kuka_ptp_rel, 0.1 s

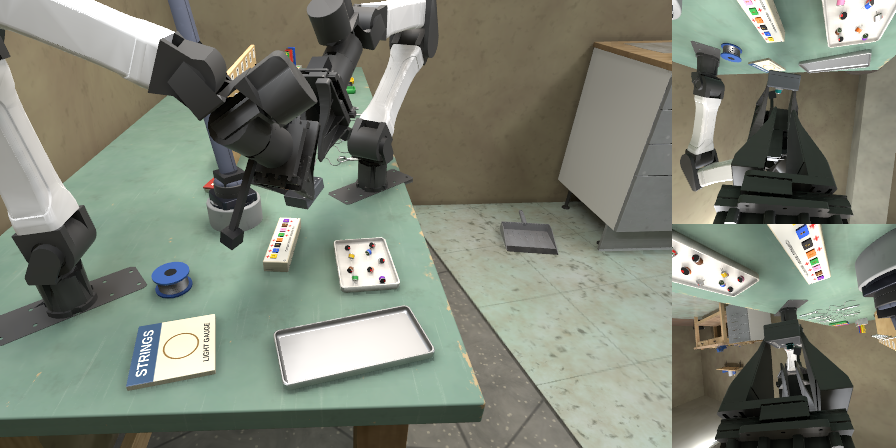R joints 53 -7 121 31 46 -49, 184 26 940, -32 74 -60, -90 -43 -5, 39. L joints 70 -50 141 32 97 -1, 162 78 984, 40 -75 -53, 90 42 8, 20. Camera 685 -298 1241, -67 53 -52, 63 78 -1

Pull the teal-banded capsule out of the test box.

R: GRIP(29.2)
L: PTP_REL {A1 -0.56, A2 0.00, A3 0.00, A4 0.00, A5 -0.49, A6 -0.51}
